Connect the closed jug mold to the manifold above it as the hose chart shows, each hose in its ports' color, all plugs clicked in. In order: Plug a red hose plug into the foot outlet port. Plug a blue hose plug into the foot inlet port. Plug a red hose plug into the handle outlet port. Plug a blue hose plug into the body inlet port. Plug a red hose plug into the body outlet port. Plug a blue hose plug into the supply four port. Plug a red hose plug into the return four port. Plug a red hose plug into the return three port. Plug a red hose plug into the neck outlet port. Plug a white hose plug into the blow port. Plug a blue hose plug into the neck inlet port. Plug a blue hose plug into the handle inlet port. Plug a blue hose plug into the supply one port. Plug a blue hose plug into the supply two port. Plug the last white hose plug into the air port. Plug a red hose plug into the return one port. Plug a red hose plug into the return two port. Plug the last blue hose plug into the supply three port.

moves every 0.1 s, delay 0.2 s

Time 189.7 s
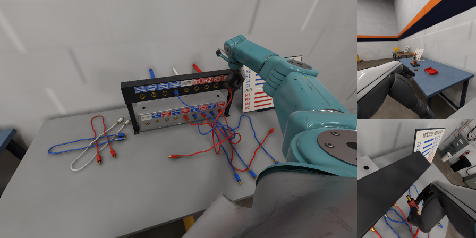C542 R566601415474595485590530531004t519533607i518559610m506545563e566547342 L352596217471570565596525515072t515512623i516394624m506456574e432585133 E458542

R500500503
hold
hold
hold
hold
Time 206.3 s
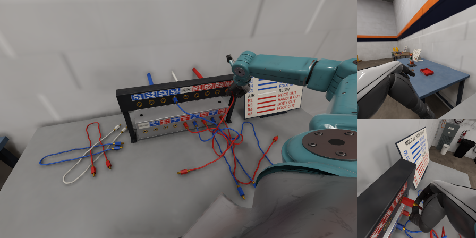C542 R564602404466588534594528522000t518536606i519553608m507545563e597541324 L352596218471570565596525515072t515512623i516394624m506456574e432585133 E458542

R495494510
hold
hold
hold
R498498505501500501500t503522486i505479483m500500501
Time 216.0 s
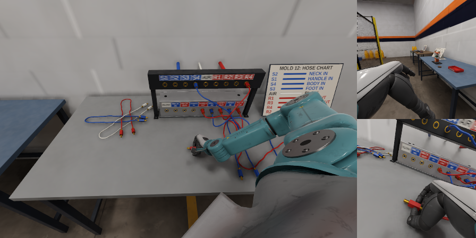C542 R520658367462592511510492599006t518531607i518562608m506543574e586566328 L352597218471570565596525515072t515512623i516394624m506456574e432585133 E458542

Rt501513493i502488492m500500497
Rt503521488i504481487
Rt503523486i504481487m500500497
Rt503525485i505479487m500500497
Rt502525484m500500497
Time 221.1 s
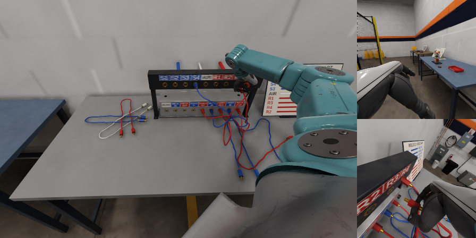C542 R578601410491597522600508501004t519534607i518559608m506545563e587549332 L352597218471570565596525515072t515512623i516394624m506456574e432585133 E458542

R500500503502500500500
R500500508504499500500
R499501513507498501500
R498501517509498501500
R499500516508498500500
R499500513506499500500
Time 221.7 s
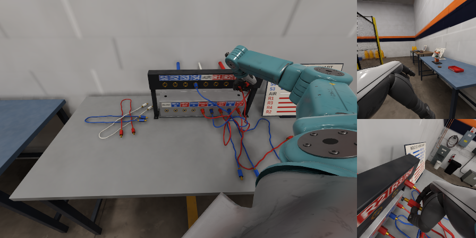C542 R578601416490594532600509504003t519534607i518559608m506545563e586549332 L352597218471570565596525515072t515512623i516394624m506456574e432585133 E458542

R499500508504499500500
R500500504
hold
R500500501
hold
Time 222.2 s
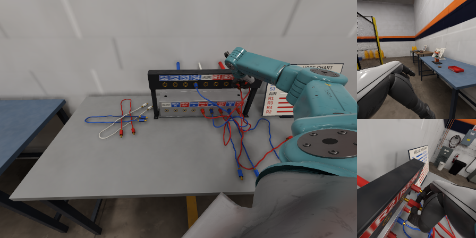C542 R578601419490593536599508506003t519534607i518559608m506545563e585550333 L352597218471570565596525515072t515512623i516394624m506456574e432585133 E458542

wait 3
R499501500
R499501501
R499501502
R500500503
R500499503
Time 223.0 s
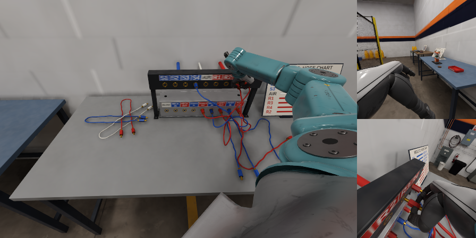C542 R577601420490593536599508506003t519534607i518559608m506545563e585550333 L352597218471570565596525515072t515512623i516394624m506456574e432585133 E458542

R499499503
R500500502
R500501502
R500501502
R499500502
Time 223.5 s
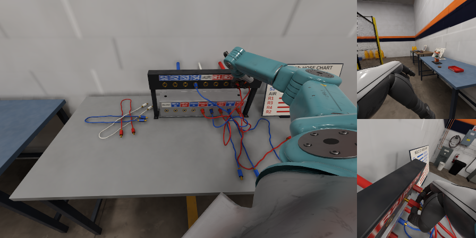C542 R577601421490593536599508506003t519534607i518559608m506545563e583551334 L352597218471570565596525515072t515512623i516394624m506456574e432585133 E458542

hold
hold
hold
R499499504
R499498506500501500500
R499498508t501523482i505477484
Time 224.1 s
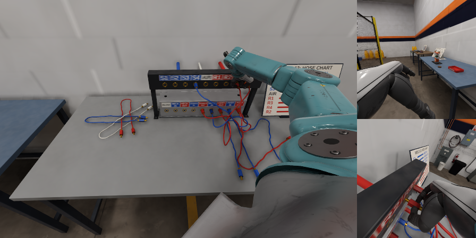C542 R577601421490593536599508506003t519534607i518559608m506545563e583551334 L352597218471570565596525515072t515512623i516394624m506456574e432585133 E458542

R498498508
R498499507
hold
hold
hold
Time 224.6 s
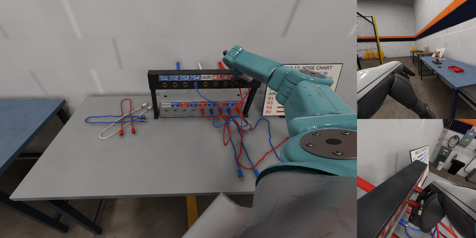C542 R577601423491593536600508505003t517534607i518560608m506545563e580552336 L352597218471570565596525515072t515512623i516394624m506456574e432585133 E458542

R497499507500500503500
R497499508500500505500
R496499510501499499500t504523484i505476483
R496499511501499493500
R496498511501500500500
R496499512501500508500
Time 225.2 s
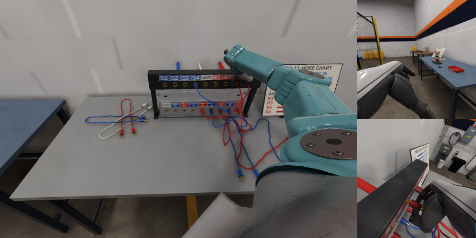C542 R577601424491593536600508504003t515535606i518560609m506545563e578553337 L352597218471570565596525515072t515512623i516394624m506456574e432585134 E458542

R496499511501499502500
R495499510501499493500
R495499510502499495500
R496499509503499502500
R496499508503498504500
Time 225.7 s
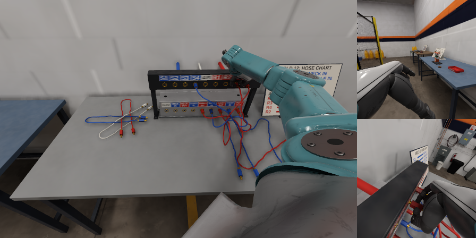C542 R577601425494593537600505502003t513535606i518560609m506545563e577553338 L352597218471570565596525515072t515512623i516394624m506456574e432585134 E458542

R496499507503498502500
R496499507
hold
R496499507501499501500
hold
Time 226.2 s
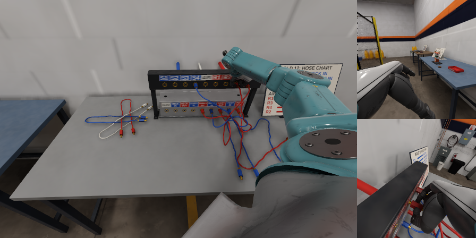C542 R577601425492591540600508503003t513535606i518560609m506545563e580553336 L352597218471570565596525515072t515512623i516394624m506456574e432585133 E458542

hold
R497500504500506501500
R498501500499512500500
R499501498499509500500
R500501497
R500501497
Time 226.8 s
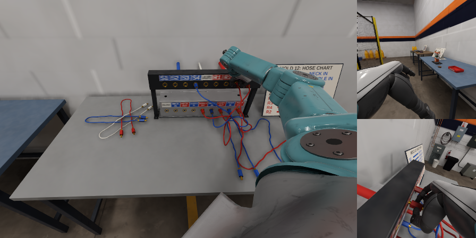C542 R577601424496591541599508492003t514535606i519560609m506545563e577553337 L352597218471570565596525515072t515512623i516394624m506456574e432585133 E458542

hold
hold
R501499501
R502498503
R501498505
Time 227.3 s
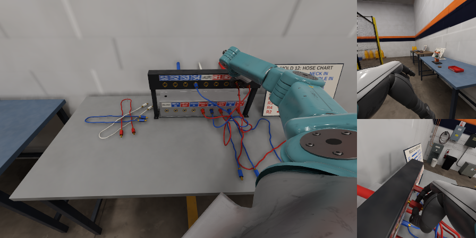C542 R577601424495591540599508492003t515534606i519560609m506545563e577554337 L352597218471570565596525515072t515512623i516394624m506456574e432585133 E458542

R501498506
R501498506501501500500
hold
hold
R501499507500500503500
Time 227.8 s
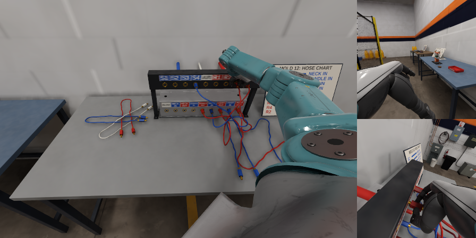C542 R577601425496591540599508491003t513534606i519560609m506545563e575554338 L352597218471570565596525515072t515512623i516394624m506456574e432585133 E458542

R501500508500500505500
R500500510501500499500
R499499511501500493500
R498499511501500499500
R498499511501500508500
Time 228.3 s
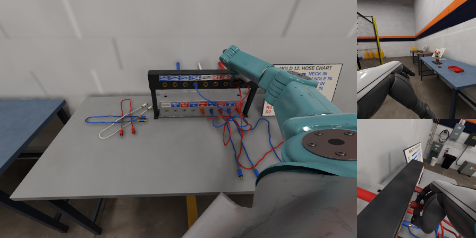C542 R577601426498592540599506490003t512535606i518560609m506545563e573554339 L352597218471570565596525515072t515512623i516394624m506456574e432585133 E458542

R498499510501500502500
R498498509500500493500e486497505
R497498507500499495500
R498498504501499501500
R498498503501499503500
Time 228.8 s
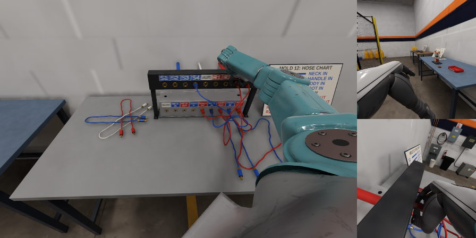C542 R578601427499592540599506489002t512535606i518560609m506545563e571553340 L352597218471570565596525515072t515512623i516394624m506456574e432585133 E458542

R498498502
hold
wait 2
R499499500500500500500t504512494i502486492
R500499498t499500500i500499500
Rt500499500i501501500
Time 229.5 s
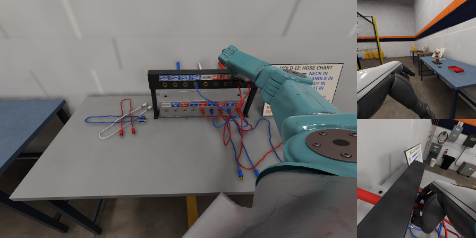C542 R577601427497591540599508490002t513535606i518560609m506545563e572553339 L352596218471570565596525515072t515512623i516394624m506456574e432585133 E458542

Rt500498499i501502500
R500500499t500498500i500502500
R500500497t500497499i500502499
R501499492t501492501i499508498m500499504
R501498487t503493500m500498507
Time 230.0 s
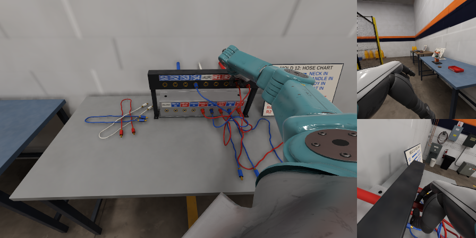C542 R578601426497591540599508490007t513532606i518563610m506545563e574553339 L352597218471570565596525515072t515512623i516394624m506456574e432585133 E458542

R501497482i499505499m500498507
R500495477t503499500i499501500m500500506
R501490471m500500505
R501485466t501500500
R501480463
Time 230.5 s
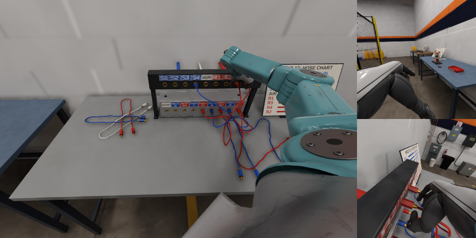C542 R578599417497591541599508490017t516525606i517570608m506543571e585550333 L352597218471570565596525515072t515512623i516394624m506456574e432585133 E458542

R501478464
R501482472
R500489482
R500495492
hold
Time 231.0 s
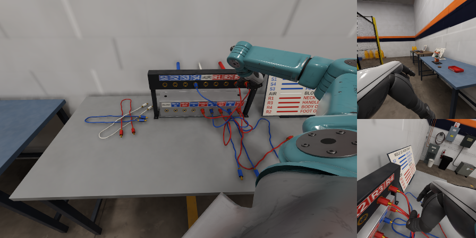C542 R578590400497591541599508490016t517525606i517569608m506543574e597540324 L352597218471570565596525515072t515512623i516394624m506456574e432585133 E458542

hold
hold
B502500500
B510503503
B523509508
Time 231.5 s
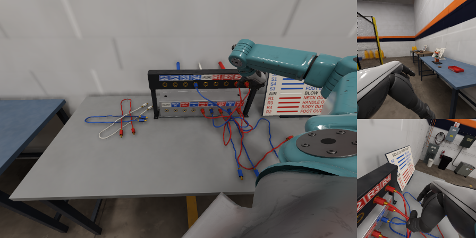C542 R578589399497591541599508490016t517525606i517570608m506543574e597540324 L352596218471570565596526515072t515512623i516394624m506456574e432585133 E458542

B535514513
B540517515
B536515513
B524509508
B509503503
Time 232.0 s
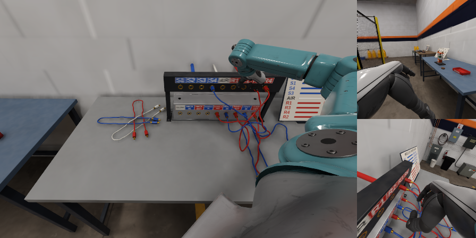C542 R578589399497591540599508490016t517525606i517569608m506543574e600540322 L352597217472571565596525515072t515512623i516394624m506456574e434585132 E458542

hold
B499500500
B501501501
B504501501
B505502502
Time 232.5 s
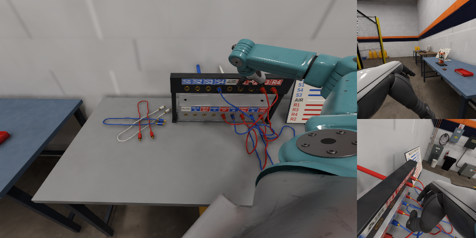C542 R578589399497591541599508490016t517525606i517569608m506543574e597540324 L352596218471570565596525515072t515512623i516394624m506456574e432585133 E458542

B506502502
B506502502
B507503502
B508503503
B508503503
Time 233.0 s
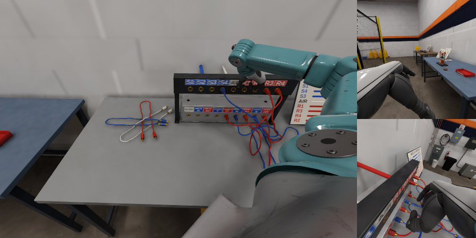C542 R578589399497591540599508490016t517525606i517569608m506543574e597540324 L352596218471570565596525515072t515512623i516394624m506456574e432585133 E458542

B508503503
B509504503
B509504503
B509504504
B510504504
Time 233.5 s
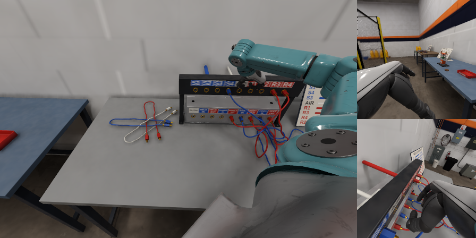C542 R578589399497591540599508490016t517525606i517569608m506543574e598540323 L352597218471570565596525515072t515512623i516394624m506456574e433585132 E458542

B510504503
B510503503
B510503504
B509504504
B509504503
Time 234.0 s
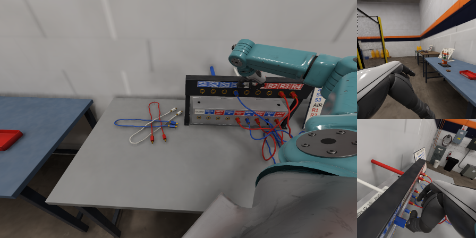C542 R578589399497591540599508490016t517525606i517569608m506543574e598540323 L352596217471570565596525515072t515512623i516394624m506456574e433585132 E458542

B509504503
B508503503
B507503503
B507503502
B507502502
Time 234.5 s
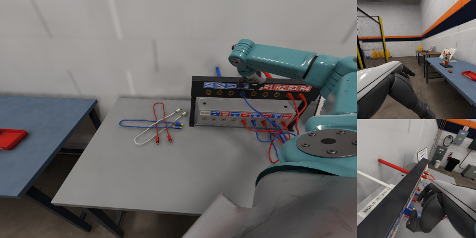C542 R578589399497591540599508490016t517525606i517569608m506543574e597540324 L352597217471570565596525515072t515512623i516394624m506456574e432585133 E458542

B506502502
B505502502
B504502502
hold
B502500500
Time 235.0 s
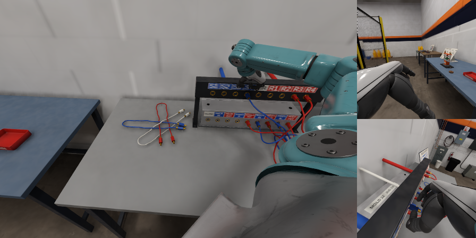C542 R578589399497591540599508490016t517525606i517569608m506543574e597540324 L352597218471570565596525515072t515512623i516394624m506456574e432585133 E458542

hold
hold
B501501501
hold
B502501501
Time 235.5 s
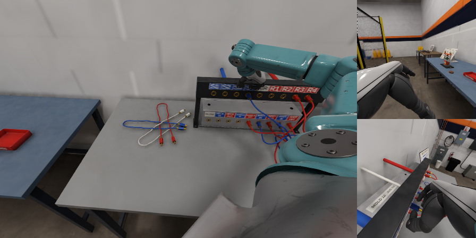C542 R578589399497591540599508490016t517525606i517569608m506543574e597540324 L352596218471570565596525515072t515512623i516394624m506456574e432585133 E458542

B503501501
B504502502
B505502502
B505502501
B504502501
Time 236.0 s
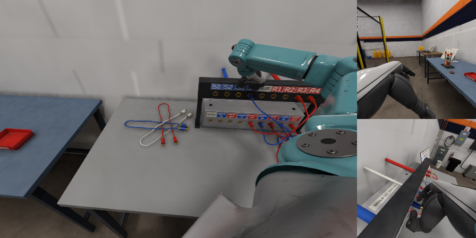C542 R578589399497591540599508490016t517525606i517569608m506543574e597540324 L352597218471570565596525515072t515512623i516394624m506456574e433585133 E458542

B504501502
B504501502
B503501501
B502501501
B502501500
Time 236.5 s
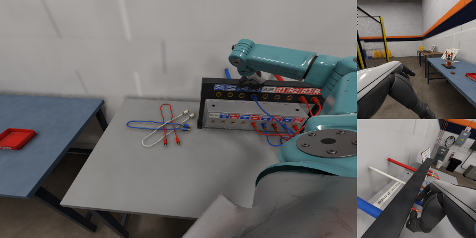C542 R578589399497591540599508490016t517525606i517569608m506543574e597540324 L352597217471570565596525515072t515512623i516394624m506456574e432585133 E458542

hold
hold
hold
hold
hold
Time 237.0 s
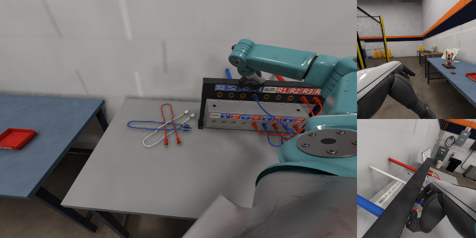C542 R578589399497591540599508490016t517525606i517569608m506543574e597540324 L352597218471570565596525515072t515512623i516394624m506456574e432585133 E458542

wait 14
R500498497
R499495492
R499491485
R499487479
R498484474
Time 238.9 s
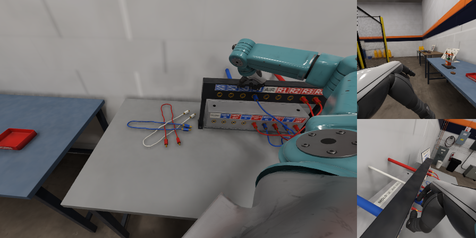C542 R578587395497591541599508490016t517525606i517569608m506543574e599538322 L352597218471570565596525515072t515512623i516394624m506456574e432585133 E458542

R497482471
R497483473
R498485476
R499489483
R499494490
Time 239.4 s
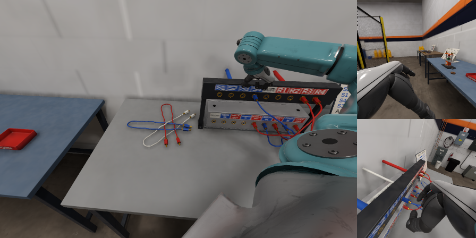C542 R576578382497591541599508490016t517525606i517569608m506543574e604532315 L352597218471570565596525515072t515512623i516394624m506456574e432585133 E458542

R499497496
R500499499
hold
hold
B503501500
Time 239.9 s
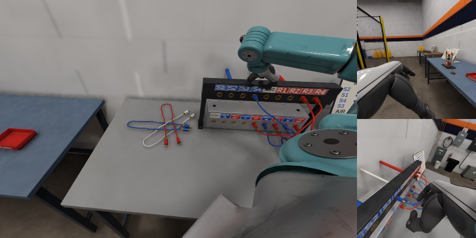C542 R576576379497591541599508490016t517525606i517569608m506543574e605531313 L352597218471570565596525515072t515512623i516394624m506456574e432585133 E458542

B512505500
B525510501
B537515502
B546519502
B552521502
